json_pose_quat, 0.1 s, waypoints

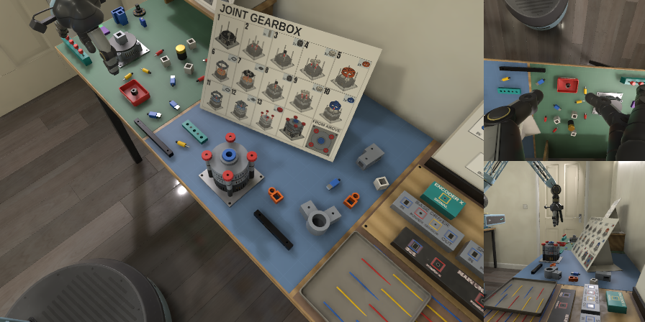R 645 150 199, 1 3 -100, 18 98 3, 79, tips 0 -52 176, 30 125 157, 0 50 178, -30 123 159. Camera 333 -525 746, 41 31 -86, 58 -81 -2
{"arm": {"position": [0.645, 0.150, 0.199], "rotation": [0.003, 0.091, 0.996, 0.015], "gripper": 0.079, "thumb": [0.000, -0.052, 0.176], "index": [0.030, 0.125, 0.157], "middle": [0.000, 0.050, 0.178], "ring": [-0.030, 0.123, 0.159]}}

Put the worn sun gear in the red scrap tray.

{"arm": {"position": [0.632, 0.149, 0.200], "rotation": [0.000, 0.092, 0.996, 0.008], "gripper": 0.080, "index": [0.030, 0.124, 0.157], "ring": [-0.030, 0.125, 0.156]}}
